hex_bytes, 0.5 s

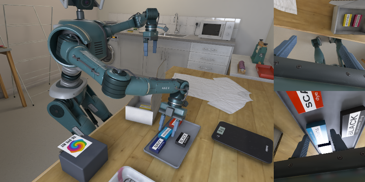R 151 480 584, -21 93 -29, 80 0 -60, 54. L 89 219 982, 4 100 -6, -49 -4 -87, 110. Base. Camera 506, 1 44 90, 100 -3 0

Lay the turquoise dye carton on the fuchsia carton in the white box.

8028008047FA7FD7EE929800800800800800800000800800800
